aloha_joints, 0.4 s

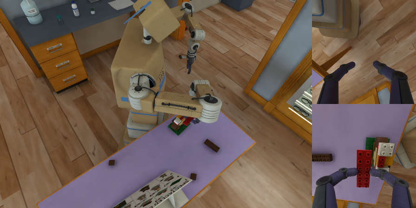R joints 96 12 -112 116 -68 -5 49, 295 -131 836, 0 1 -100, -80 60 0, 25, tips 0 -22 130, 0 20 131. L joints 85 59 -107 124 -72 -15 70, 279 342 808, 0 0 -100, -13 99 0, 43, tips 0 31 146, 0 -29 147. Torso joints 491. Base. Camera 150 -800 1861, -6 59 -80, 99 13 2
[1.480, 1.029, -1.868, 2.161, -1.265, -0.269, 1.226, 0.34, 0.000, 0.031, 0.146, 0.000, -0.029, 0.147, 1.677, 0.210, -1.962, 2.026, -1.195, -0.094, 0.855, 0.20, 0.000, -0.022, 0.130, 0.000, 0.020, 0.131, 0.491, 0.000, 0.000, 0.000]

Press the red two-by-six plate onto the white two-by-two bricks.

[1.480, 1.029, -1.868, 2.163, -1.264, -0.270, 1.227, 0.35, 0.000, 0.031, 0.146, 0.000, -0.030, 0.147, 1.677, 0.209, -1.962, 2.026, -1.196, -0.093, 0.855, 0.08, 0.000, -0.004, 0.118, 0.000, -0.006, 0.115, 0.491, -0.002, -0.002, -0.014]
